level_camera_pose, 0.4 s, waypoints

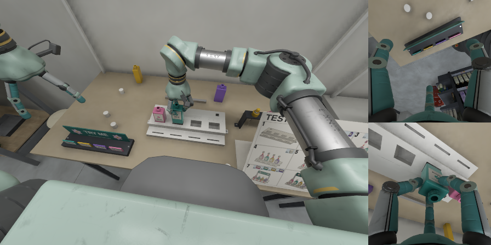R -23 434 381, 0 100 0, -99 0 15, 34, tips 0 -23 145, 24 14 146, -22 12 146. L -406 291 300, 0 100 -1, 100 0 -6, 142, tips 0 82 147, 71 -41 147, -71 -41 147. Base. Head 9 55. Camera 1391, 0 82 58, 100 0 0
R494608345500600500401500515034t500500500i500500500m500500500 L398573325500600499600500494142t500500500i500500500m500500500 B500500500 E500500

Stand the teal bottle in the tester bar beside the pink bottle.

R495611345498600501401497514020t500517492i469487483m531488482
